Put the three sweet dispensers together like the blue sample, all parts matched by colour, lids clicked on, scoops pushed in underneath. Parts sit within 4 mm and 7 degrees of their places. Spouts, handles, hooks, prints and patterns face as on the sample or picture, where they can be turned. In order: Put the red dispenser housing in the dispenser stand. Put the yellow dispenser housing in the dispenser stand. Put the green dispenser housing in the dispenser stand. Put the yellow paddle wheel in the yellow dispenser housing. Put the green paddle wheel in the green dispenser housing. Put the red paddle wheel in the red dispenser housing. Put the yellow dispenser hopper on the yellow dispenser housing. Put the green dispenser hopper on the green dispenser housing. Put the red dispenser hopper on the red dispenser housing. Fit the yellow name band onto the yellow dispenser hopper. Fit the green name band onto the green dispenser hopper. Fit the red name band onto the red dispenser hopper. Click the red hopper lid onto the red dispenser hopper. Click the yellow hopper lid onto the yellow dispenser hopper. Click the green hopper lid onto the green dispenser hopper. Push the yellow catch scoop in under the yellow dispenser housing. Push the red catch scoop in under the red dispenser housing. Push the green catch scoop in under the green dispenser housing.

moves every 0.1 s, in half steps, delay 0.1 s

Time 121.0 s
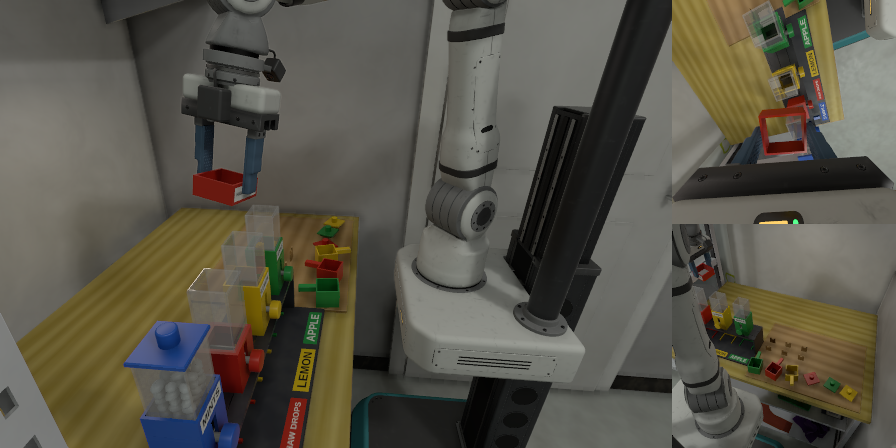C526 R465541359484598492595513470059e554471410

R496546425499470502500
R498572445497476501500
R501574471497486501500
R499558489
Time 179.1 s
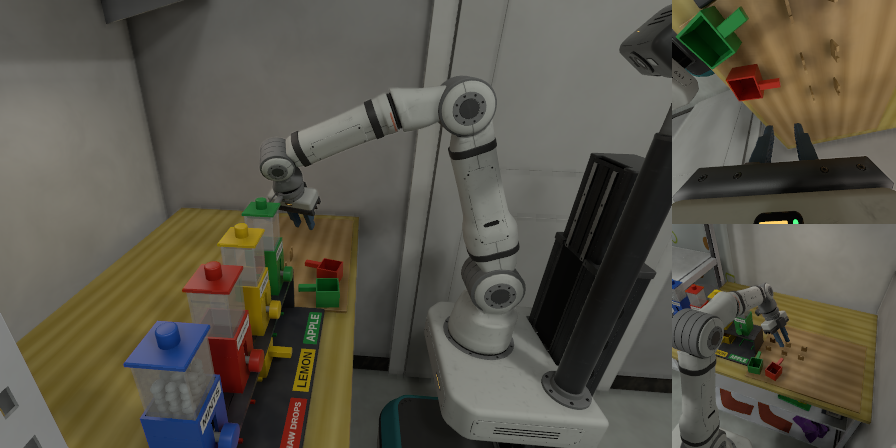C526 R484600452521587546409500541029e560520418

R505502497500540500500
R505504497500540500500
R505504497500540500500
R504506495500538500500
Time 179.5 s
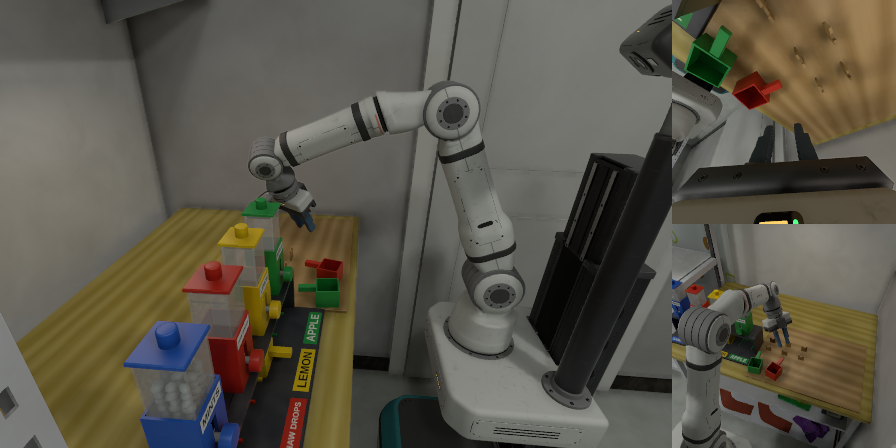C526 R485601452533587538425499566029e554523419

R503506497500538500500
R503506497500540500500
R503504497500540500500
R504506495500540500500
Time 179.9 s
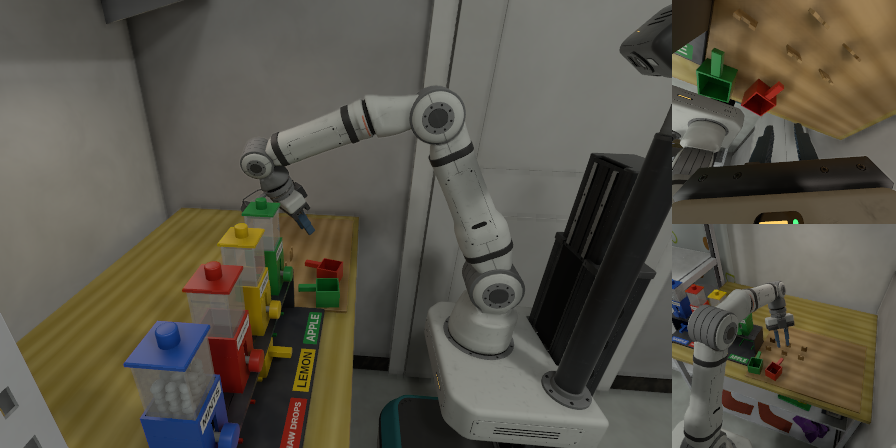C526 R485602451542587527448499585029e549525421

R502506494500540500500
R501508496500540500500
R501510496500538500500
R504512495500538500500
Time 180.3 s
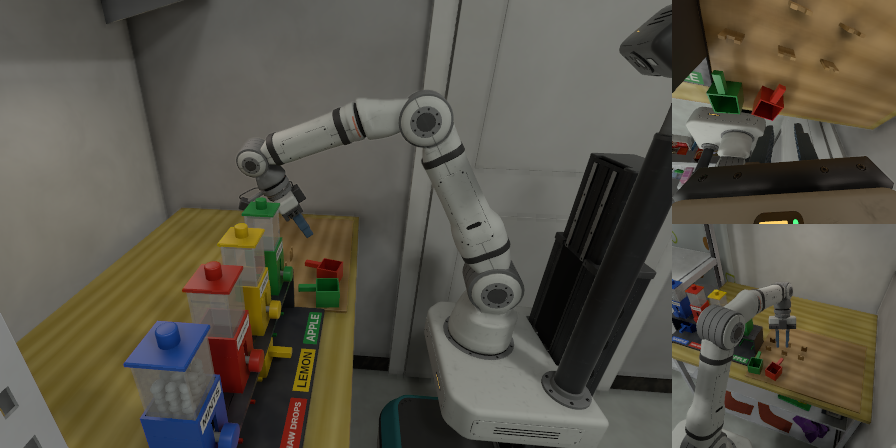C526 R486604450548587513474500597029e545527424

R502514494500536500500
R499516496500528500500
R501516498500520500500
R500512500500512500500
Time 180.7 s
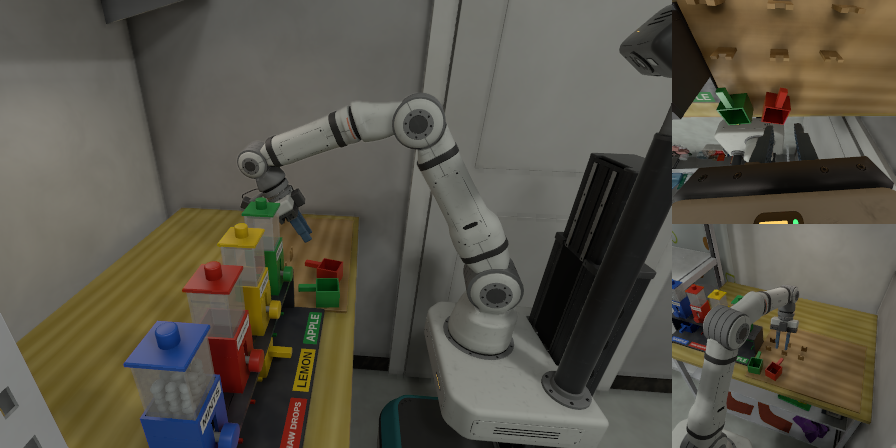C526 R486608449550587501499500600029e542529427

hold
hold
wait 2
R501510498e500510500
R501526498e500526500
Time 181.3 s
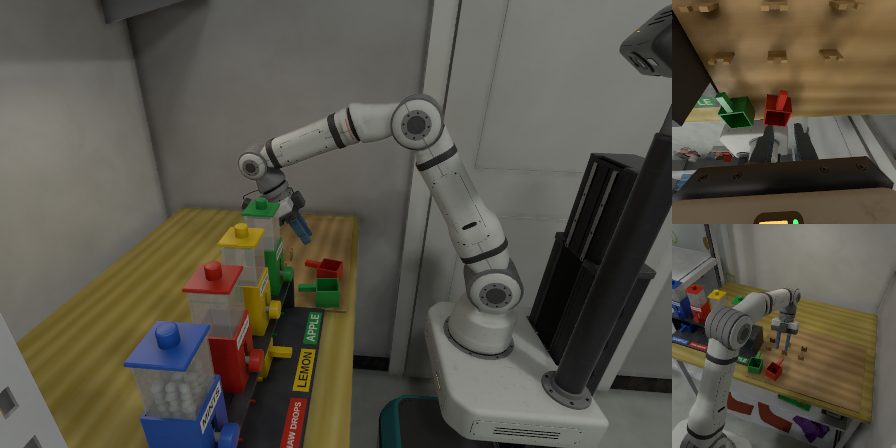C526 R486608449550587500501500600029e542530428

R500540500e500540500
R500542500e500544500
R502536501e502540501
R500520500e502524501
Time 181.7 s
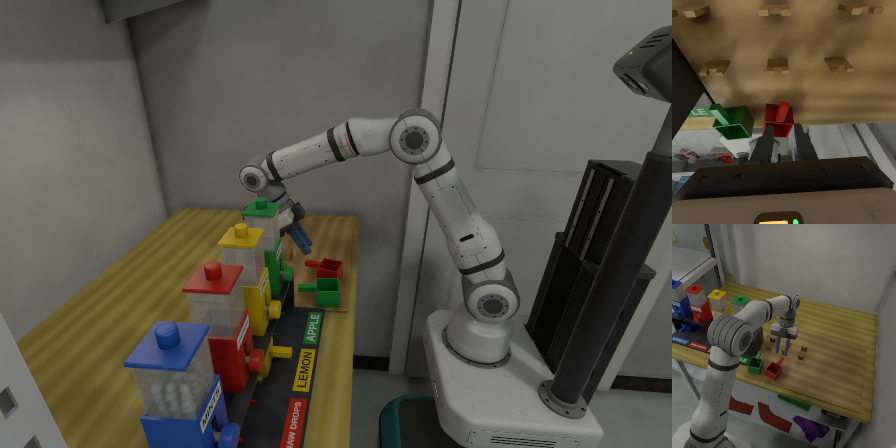C526 R486617449550587500501500600029e542537428

hold
hold
hold
hold
R507516498
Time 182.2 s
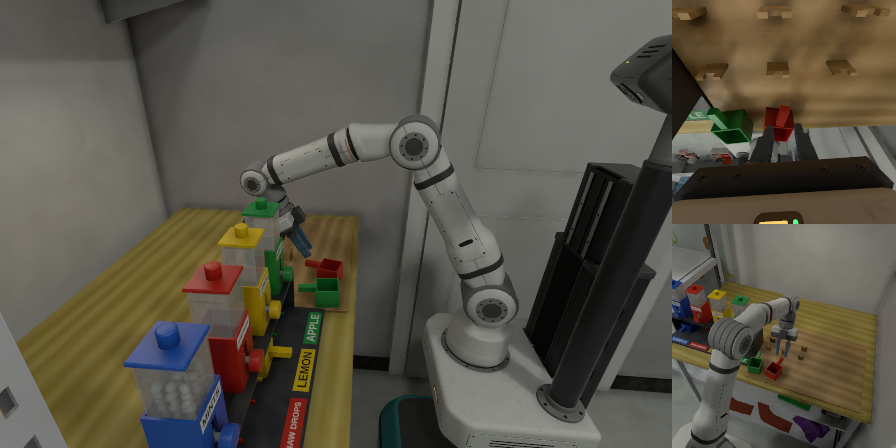C526 R486618449550587500501500600029e542540428

R511532497
R509538497
R505538497
R503534499
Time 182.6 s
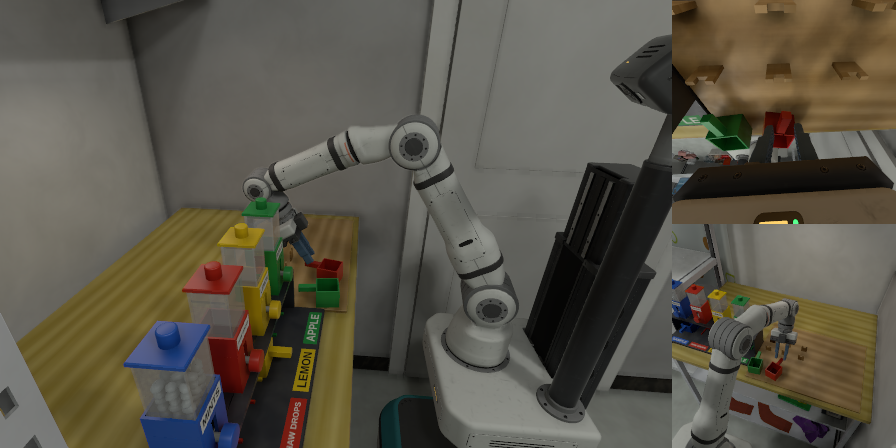C526 R487624448550587500501500600029e542540428

R502528501500500500492
R500518500
R500510500
R500504500500500500492
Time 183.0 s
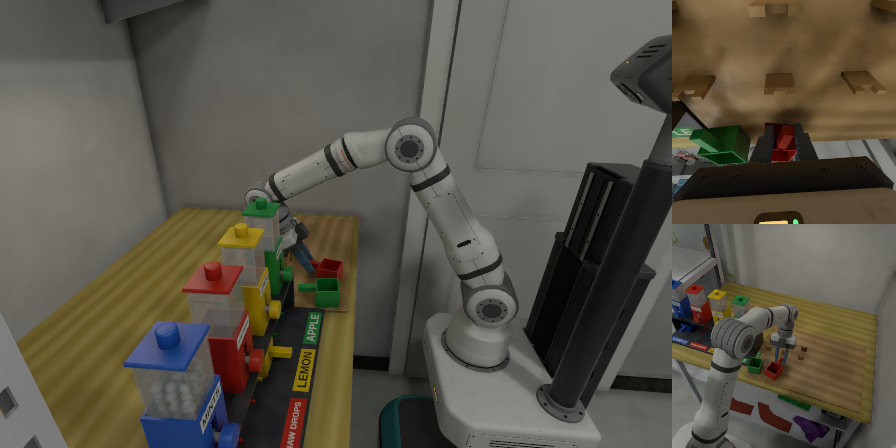C526 R488630448550586500501500600024e540541428

R500502500500500500492
R500500500499500502493
hold
hold
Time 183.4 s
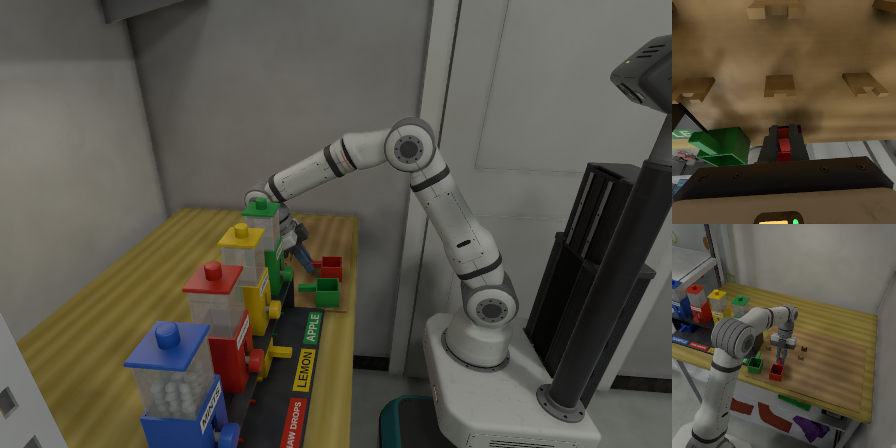C526 R488630448550587500501500600014e540541428

R500500500500500500494
R500496500500498500500
R504478501500492500500
R510456501500484500500
R518450502500474500500
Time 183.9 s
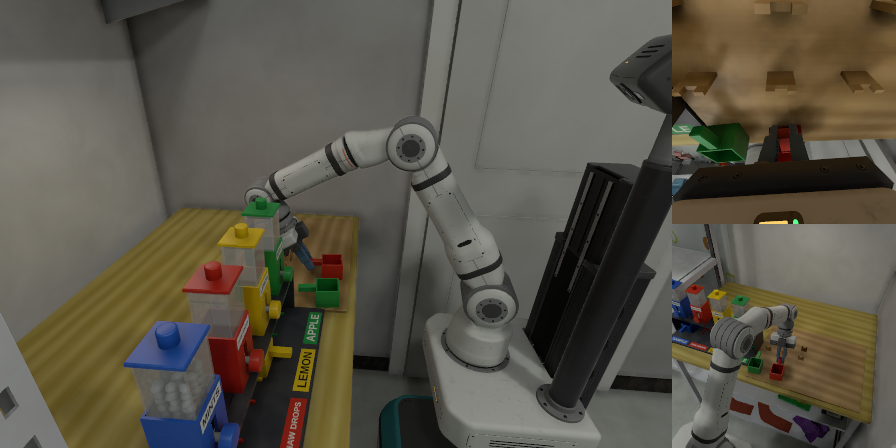C526 R488627448550587502497500600013e541540428

R522458503500466500500
R524468503498462499500
R524474503498462499500
R524478503501462498500
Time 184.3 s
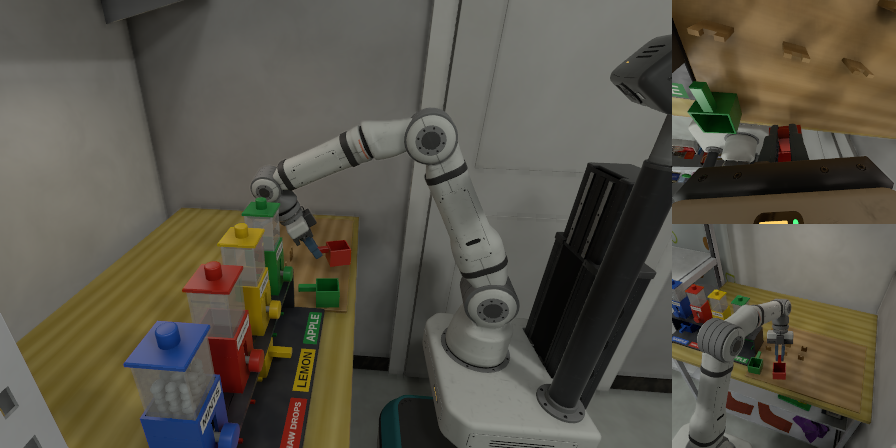C526 R493618449547587515469500595013e550535423

R524482503501462498500
R523484501500462500500
R521486500500462500500
R521486498500462500500
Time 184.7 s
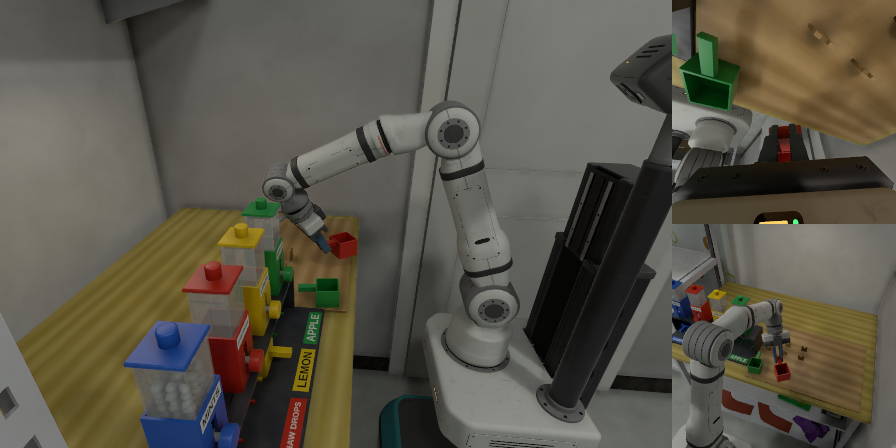C526 R498615449542587526447500585013e557532421

R520486496500460500500
R519486491500460500500
R519488487500462500500
R516490482500462500500
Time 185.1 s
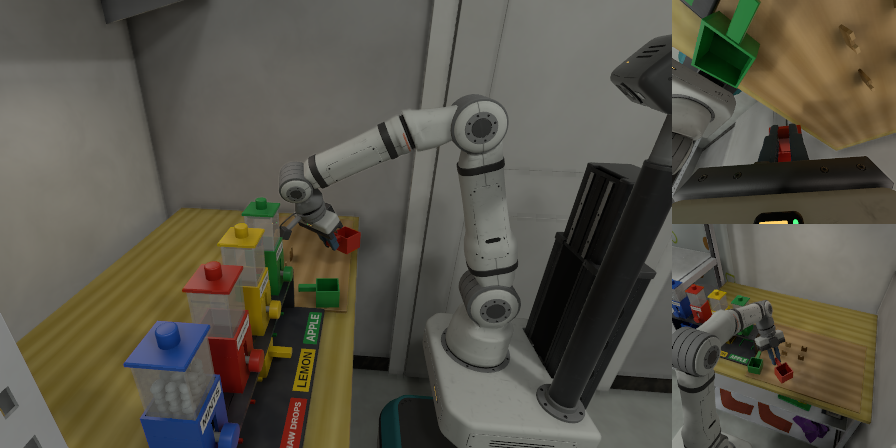C526 R502613448533587538424500566013e567528418

R515490478500462500500
R515492473500462500500
R513494466500462500500
R510496455500462500500
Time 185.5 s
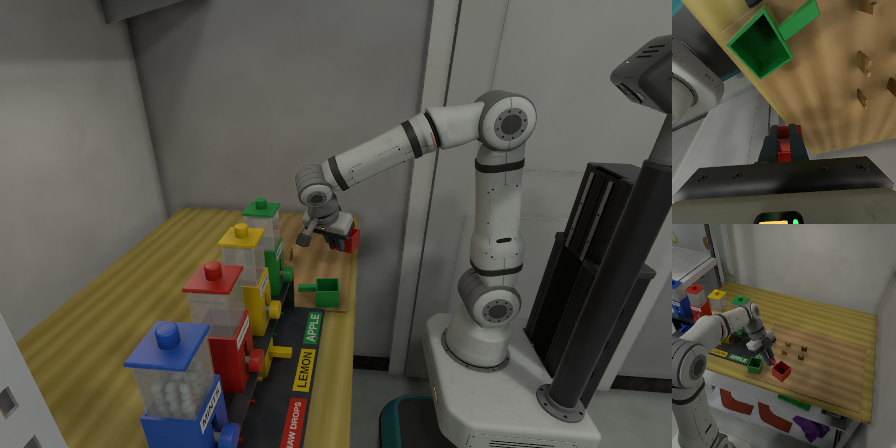C526 R505611443521587546409500542013e577526415

R507500445498462499500
R503502436498462499500
R503502432500462500500
R502502427500462500500
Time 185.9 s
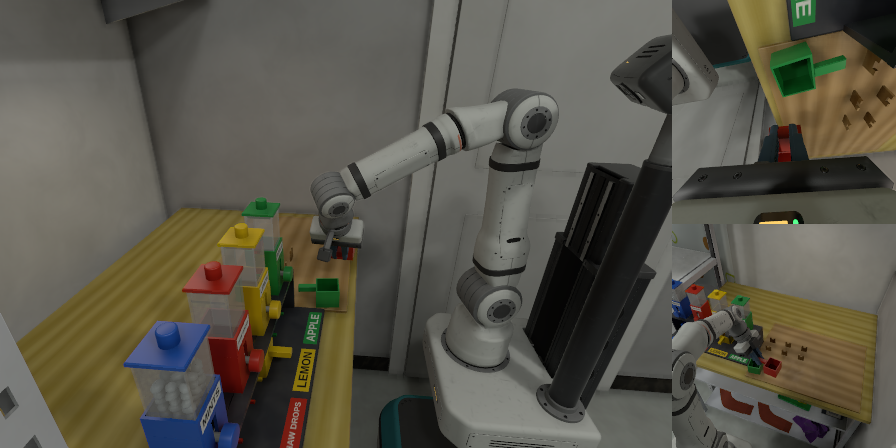C526 R506611431507587550401500514013e586525414

R502502427498462499500
R502504427498462499500
R503504425500462500500
R504504426500462500500
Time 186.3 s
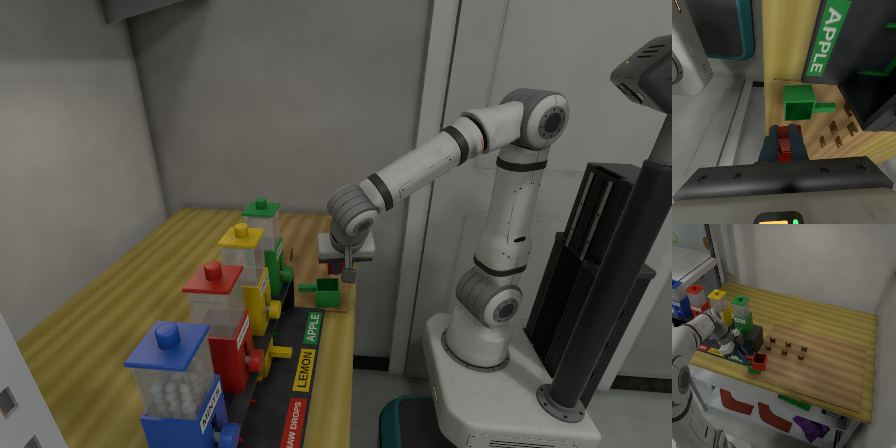C526 R507612415493587550401500486013e591525414

R503504425498460499500
R503504425498460499500
R503504425500462500500
R503504425500462500500
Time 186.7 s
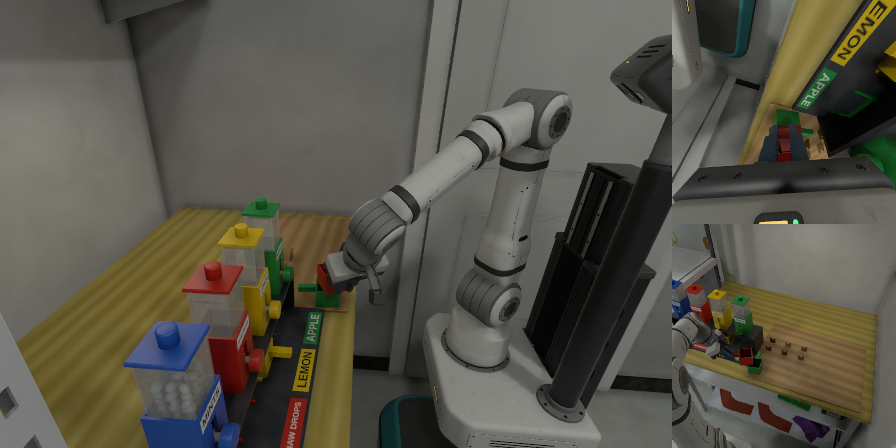C526 R507613399479586546409500458013e593525415

R503504425498462499500
R503504423498462499500
R503502423500460500500
R503502423500460500500
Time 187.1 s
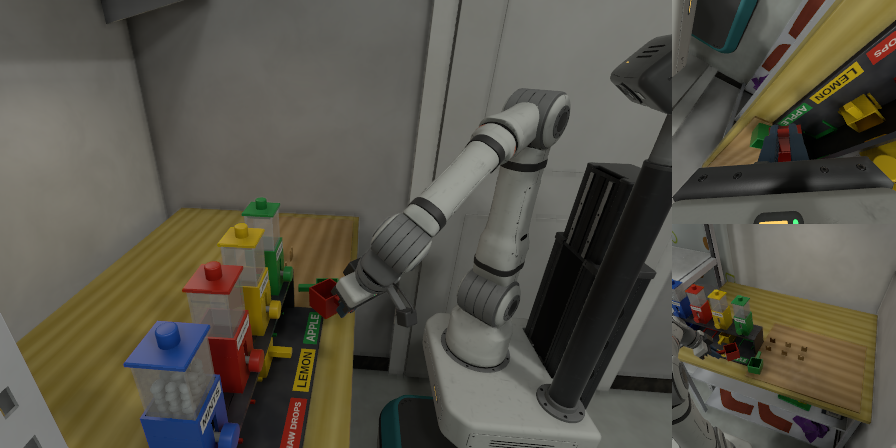C526 R508614383467587538425500434013e592525415

R503504423498462499500
R503506423500462500500
R503504423500460500500
R503504423500460500500
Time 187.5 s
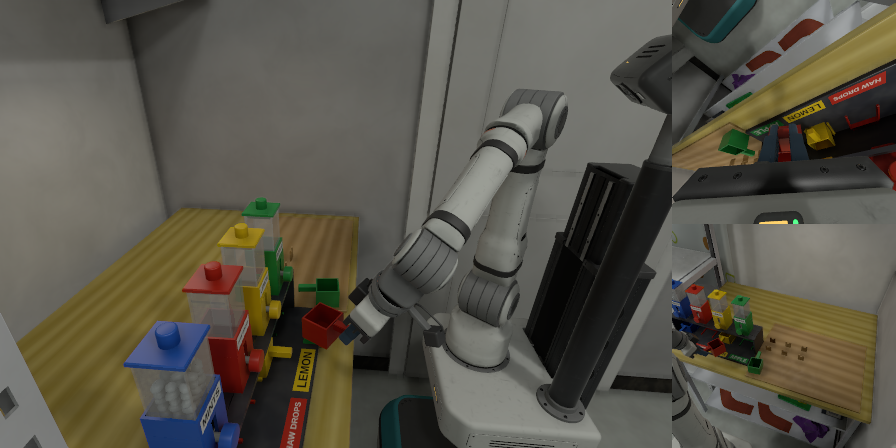C526 R509615367458586527446501416013e591525413

R501506423498462499500
R495512423498462499500
R486518424498462499500
R467532431500464500500
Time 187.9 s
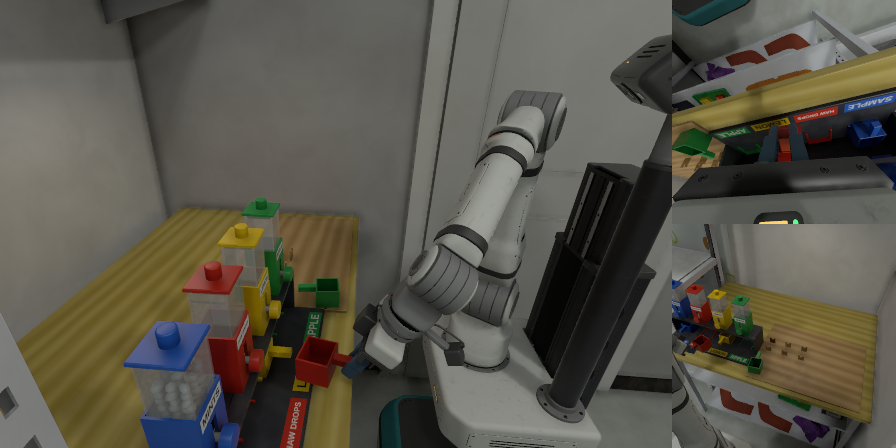C526 R508616351452587514472500404013e588525409

R452542441500468500500
R448542465500480500500
R458532487499492502500
R475516499
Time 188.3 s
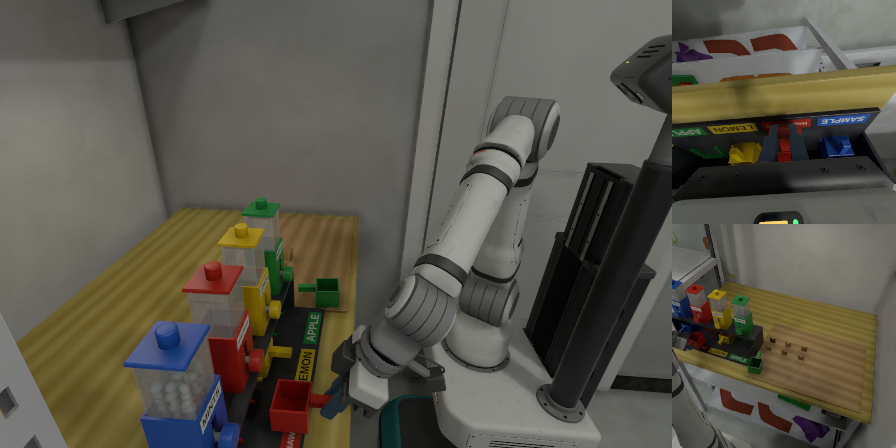C526 R499624340450587505491501400013e580527399

hold
R499500502
R501500503500498500500
hold
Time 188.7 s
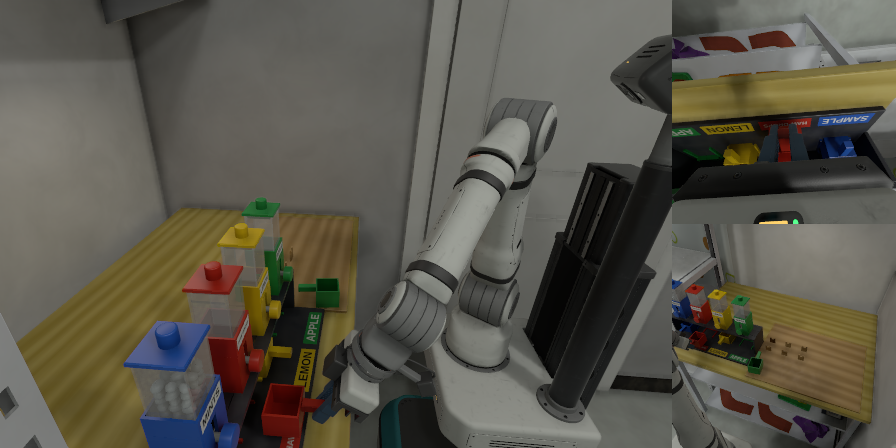C526 R497626340450586505491500400013e578528398

hold
R481506500498502499500
R461514503
R451514503
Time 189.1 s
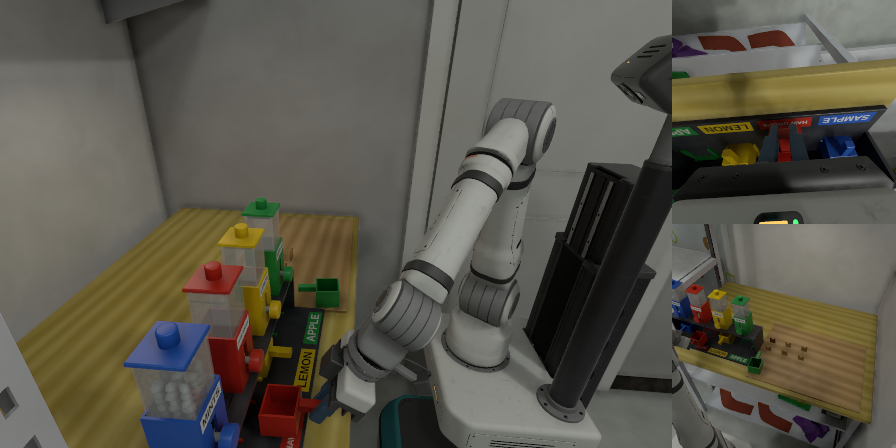C526 R494627340450587504491499400013e577528397

R453506502
R455504505
R453502504
R457502503
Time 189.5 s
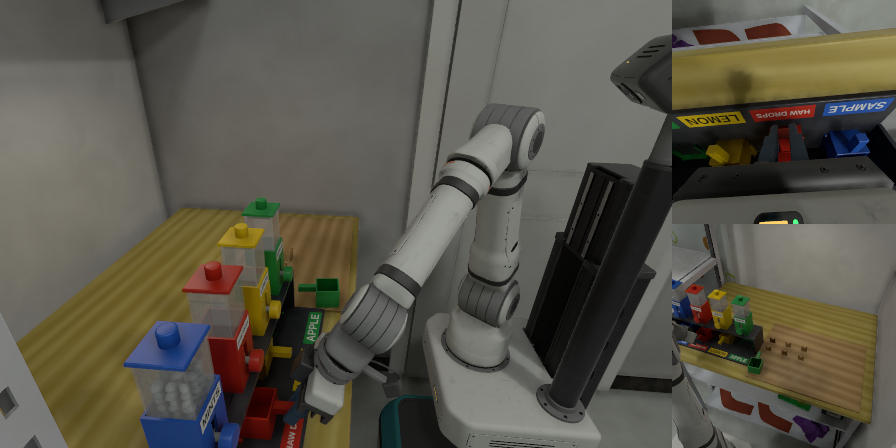C526 R484629341450587504491500400013e571530394

R463500503
R474502502
R483504501
R491504501
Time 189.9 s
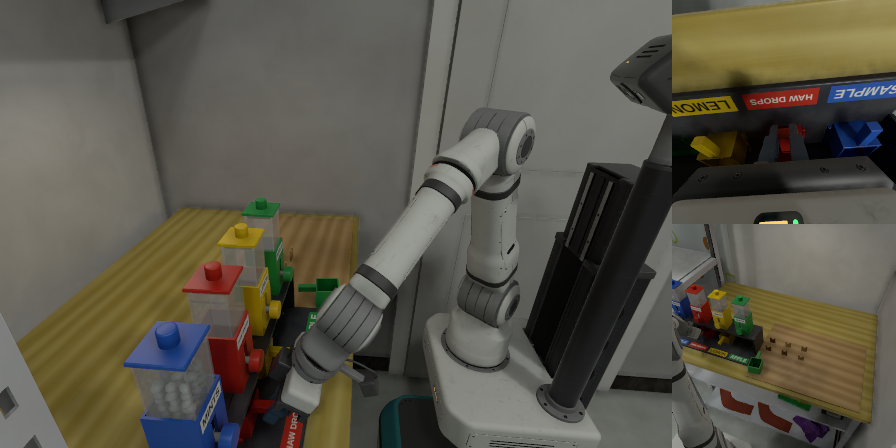C526 R477629342450586504491499400013e567531392

hold
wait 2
R500502500501500498515
hold
hold
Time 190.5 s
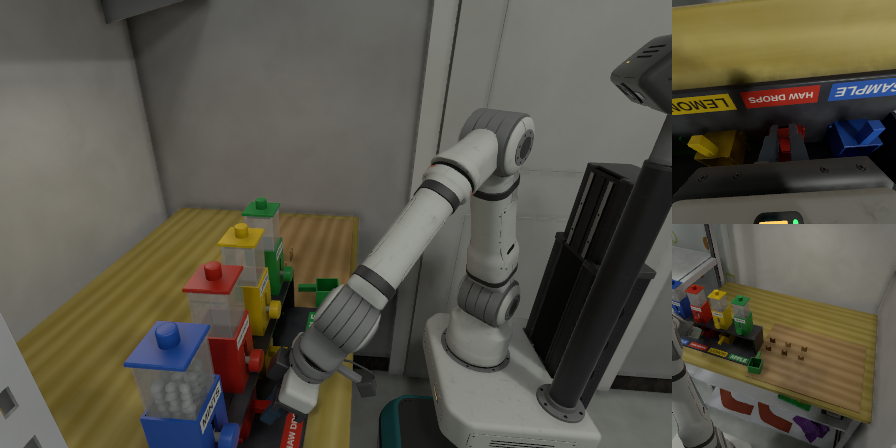C526 R476629342449586503492499400013e566531392

hold
hold
hold
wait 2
R517478499
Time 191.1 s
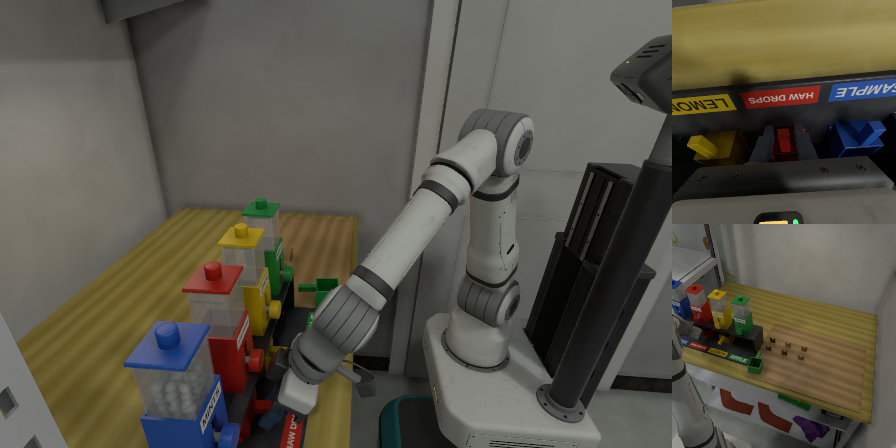C526 R476629342450587504492499400028e566532392

R537454497
R556428495
R564418495
R567410500501504498500
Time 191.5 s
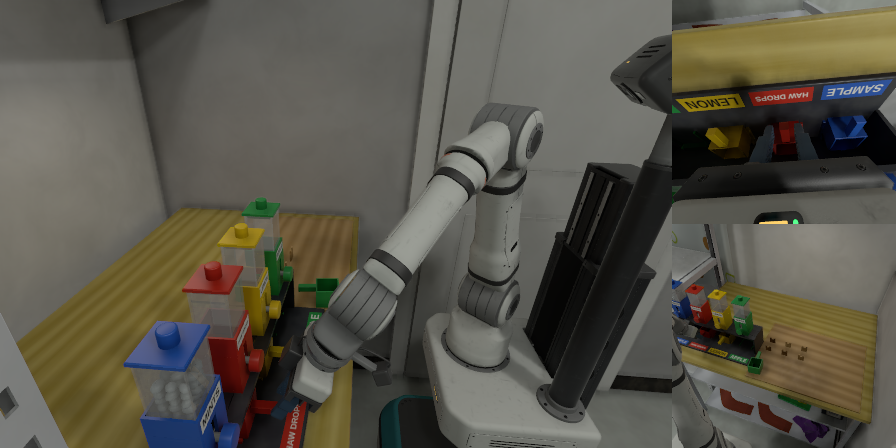C526 R483621341450586504492499400028e573529396

R565410506499510497500
R555418517499522496500
R543428530500532494500
R525444539498538493500
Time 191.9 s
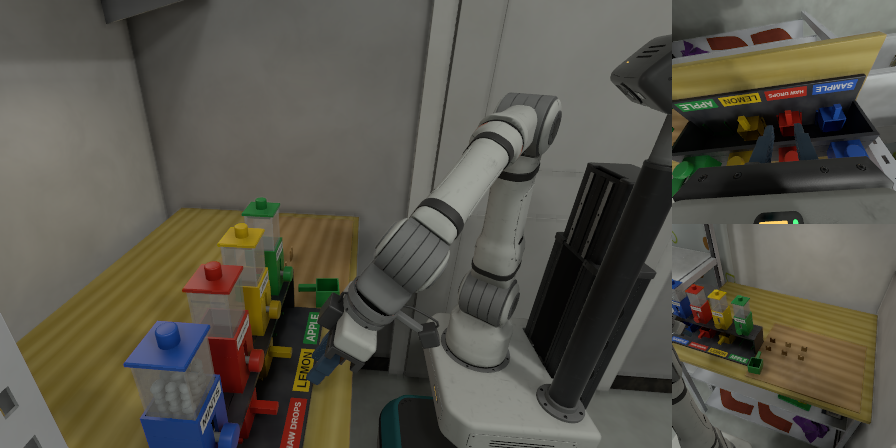C526 R497602343451587507484499401028e584526405

R514458542498540493500
R506468542498540493500
R502474540498540493500
R499478542498538493500
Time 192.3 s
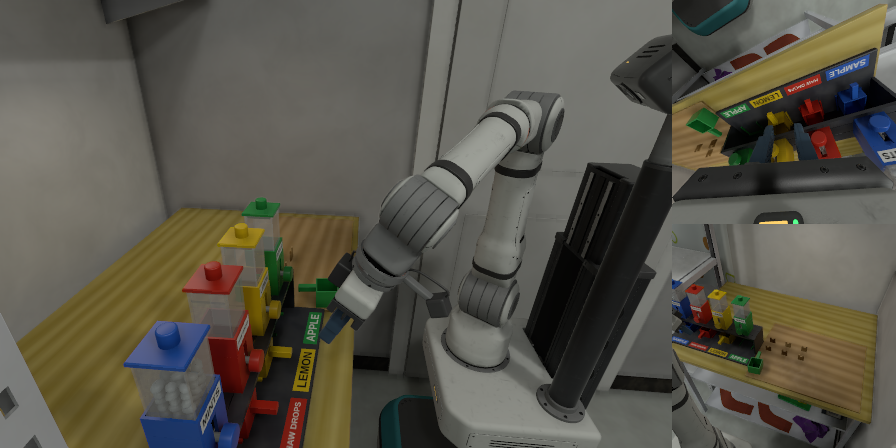C526 R501592352461590519454499411028e586526408

R498482541498538493500
R496484541495538494500
R494484540495540494500
R496486541495540494500
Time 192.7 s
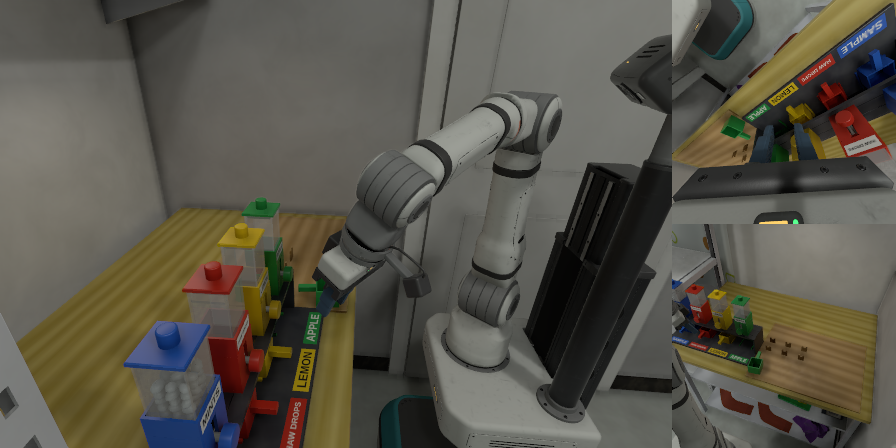C526 R500588360470592525433499425028e585526408

R494488540495538494500
R494488540495538496500
R492486539495538496500
R492488537495538496500
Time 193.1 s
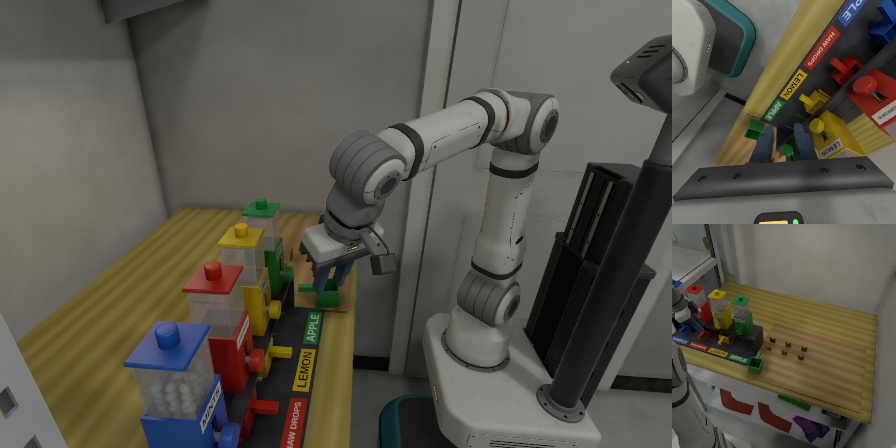C526 R499585368482594528415499447028e583526408

R492486537494538498500
R494488538494538498500
R494486540494538498500
R492488537494538498500
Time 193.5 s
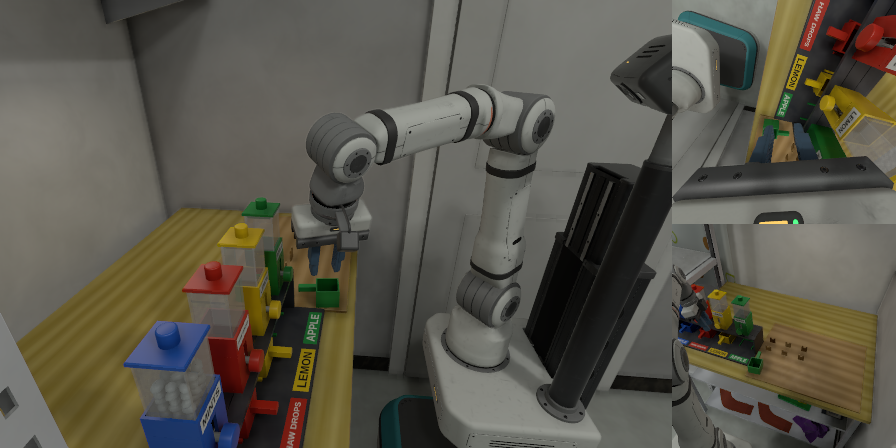C526 R498583376492596528404499473028e581526408

R492488537494538500500
R491488537494538500500
R492486537494538500500
R491486537494538500500
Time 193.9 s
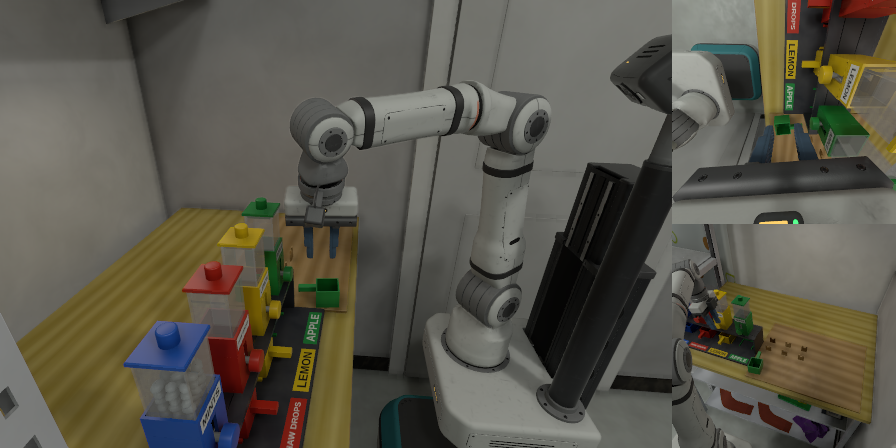C526 R496580384500597524400499501028e580526409

R491486537493540502500
R492488537493540502500
R491488537493538502500
R491486535493538502500
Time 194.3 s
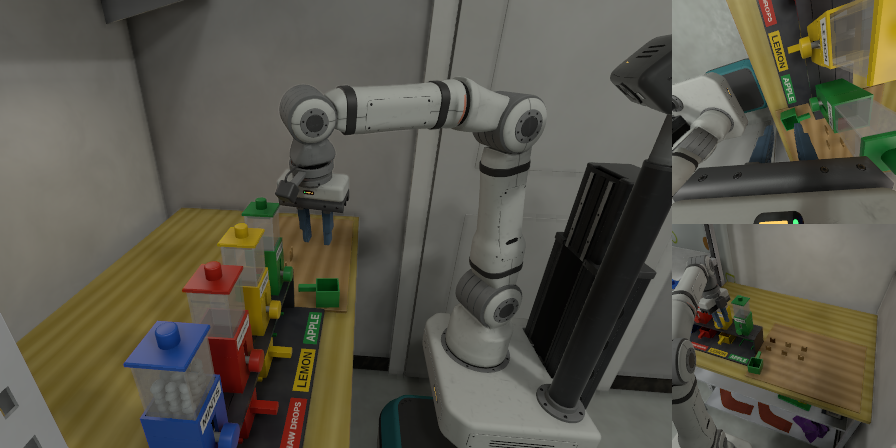C526 R494577392505598518405500530028e579526410

R491486537495538503500
R491486537495538503500
R491488537494538505500
R489490536494538505500
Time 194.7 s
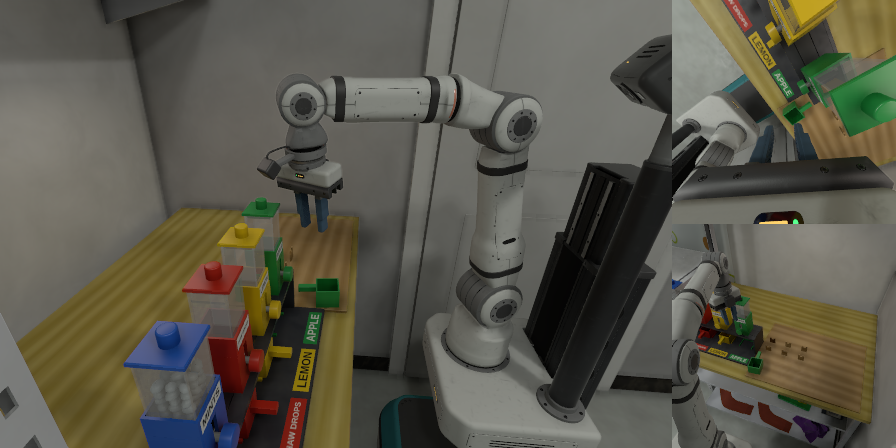C526 R492575400508599511417500555028e577526412

R491490537496538505500
R489494536496538505500
R489496536496538505500
R488502538496538505500
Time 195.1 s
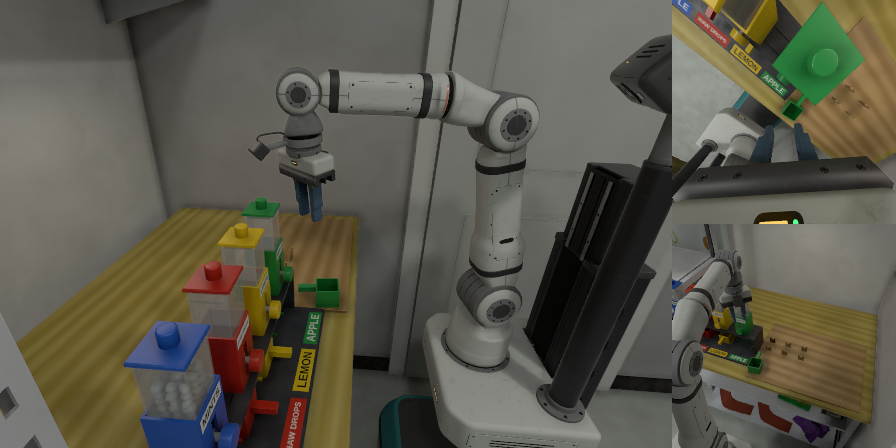C526 R490573408507600505436500577028e577526414

R488510538498538506500
R491520537498538508500
R489534536498538508500
R490562532498532506500
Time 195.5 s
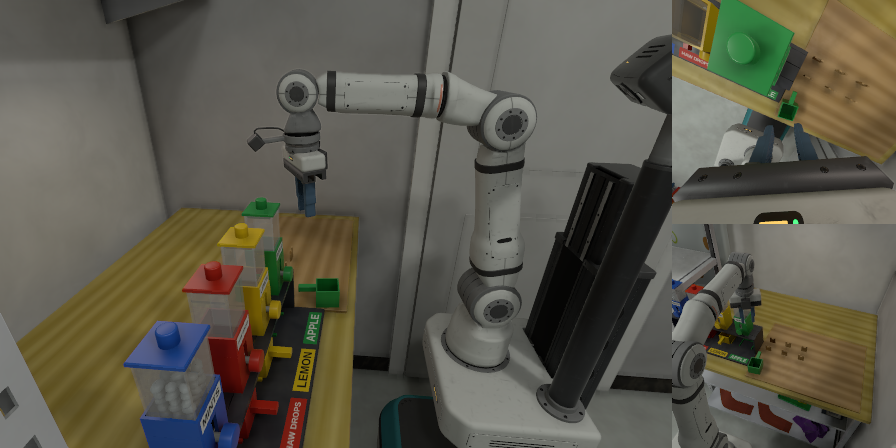C526 R487575416503600501460500592028e577526415

R490590524499524504500
R496606513499514502500
R501610504
R500610500
